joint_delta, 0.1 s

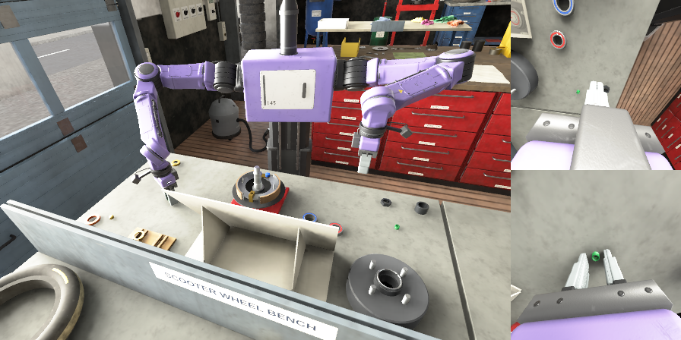R joints 131 78 22 109 -71 -73 -90, 417 -419 14, 0 0 -100, -68 -73 0, 30. L joints 120 69 62 127 -50 -101 -17, 401 249 171, 0 0 -100, -97 23 0, 0. Torso joints 820. Base. Camera 1104 50 672, -79 -16 -59, -15 99 -7

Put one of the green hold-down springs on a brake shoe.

R499498500499501501500470 L500500500500500500500505 B500500500
